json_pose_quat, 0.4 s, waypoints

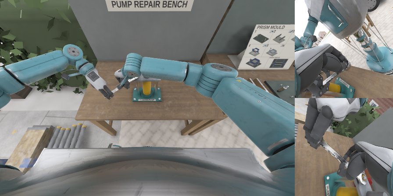R 474 134 204, 0 0 -100, 71 71 0, 7, tips 18 31 107, 19 60 108, 7 45 63. L 396 207 218, -8 -20 -98, 63 75 -21, 0, tips 18 -48 121, 21 -59 127, 4 -58 126. Base. Head 0 58. Camera 112 0 649, 53 0 -85, 0 -100 0
{"right": {"position": [0.474, 0.134, 0.204], "rotation": [0.001, 0.381, 0.924, 0.000], "gripper": 0.007, "thumb": [0.018, 0.031, 0.107], "index": [0.019, 0.060, 0.108], "middle": [0.007, 0.045, 0.063]}, "left": {"position": [0.396, 0.207, 0.218], "rotation": [0.002, -0.336, -0.935, 0.110], "gripper": 0.000, "thumb": [0.018, -0.048, 0.121], "index": [0.021, -0.059, 0.127], "middle": [0.004, -0.058, 0.126]}, "base": [0.000, 0.000, 0.000], "head": [-0.001, 1.014]}

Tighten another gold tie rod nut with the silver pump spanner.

{"right": {"position": [0.474, 0.134, 0.205], "rotation": [0.001, 0.377, 0.926, 0.000], "gripper": 0.000, "thumb": [0.017, 0.037, 0.104], "index": [0.020, 0.053, 0.104]}, "left": {"position": [0.394, 0.205, 0.218], "rotation": [0.000, -0.332, -0.937, 0.107], "thumb": [0.021, -0.076, 0.103], "index": [0.019, -0.034, 0.116], "middle": [0.005, -0.041, 0.117]}}
